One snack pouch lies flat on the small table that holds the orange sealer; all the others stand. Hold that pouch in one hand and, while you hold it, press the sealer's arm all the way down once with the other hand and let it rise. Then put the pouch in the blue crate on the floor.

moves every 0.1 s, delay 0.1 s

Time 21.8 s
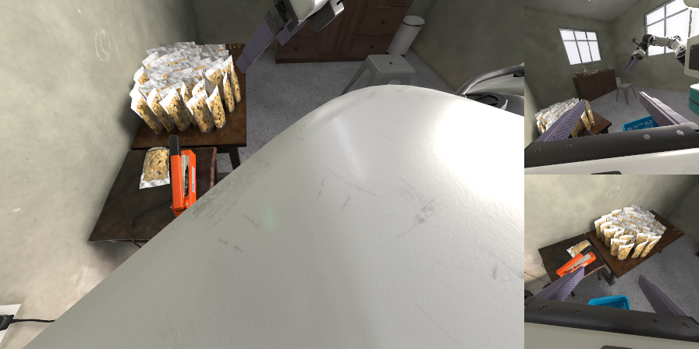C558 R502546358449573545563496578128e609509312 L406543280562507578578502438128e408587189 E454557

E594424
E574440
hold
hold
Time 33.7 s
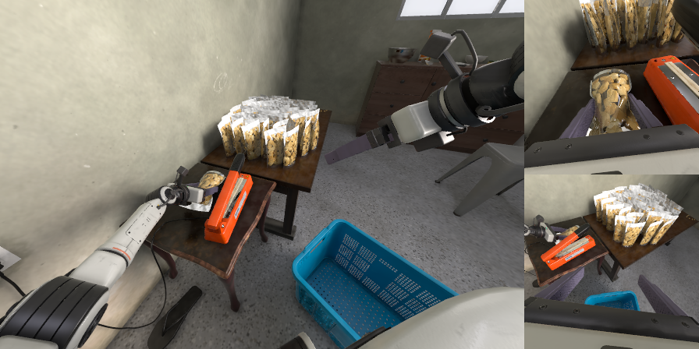C538 R553554340471573562589496545128e632516254 L440631393520556581597503475069e431576265 E477538

L500500500500500500490
L500500500500500500490
L500500500500500500492
hold
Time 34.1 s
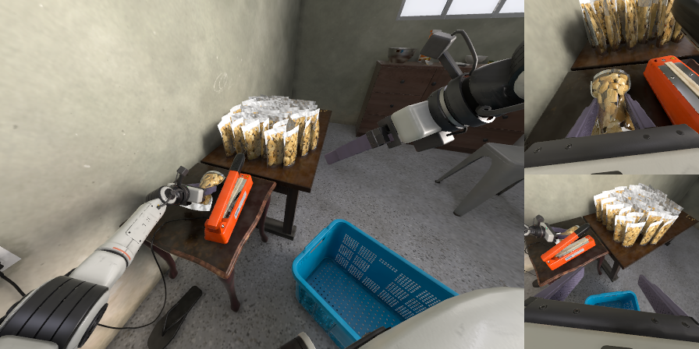C538 R553554340471573562589496545128e632516254 L440631393520556581597503475055e431576265 E477538

hold
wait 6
L499490498500501501500
L499487497
hold
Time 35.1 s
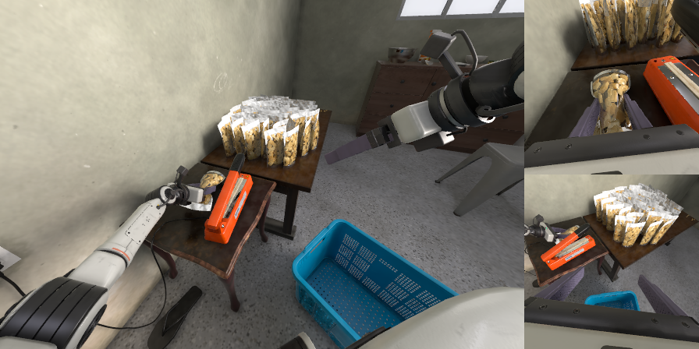C538 R553554340471573562589496545128e632516254 L439630392520556581597503474055e430577264 E477538

hold
L500500500
hold
hold
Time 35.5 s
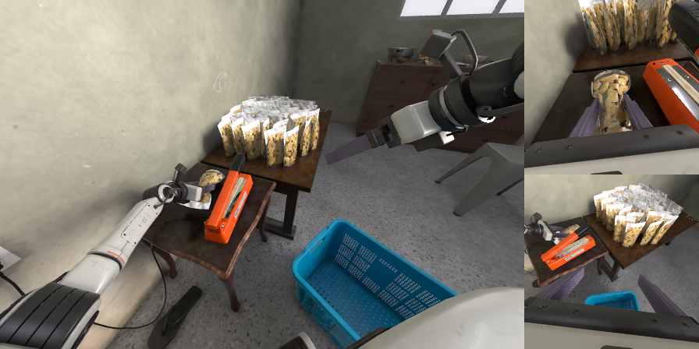C538 R553554340471573562589496545128e632516254 L439628392520556581596503474054e428578263 E477538

L500495499
L500489497500501501500
L498477491501504502500
R498501502500500500492 L495466485501507504500
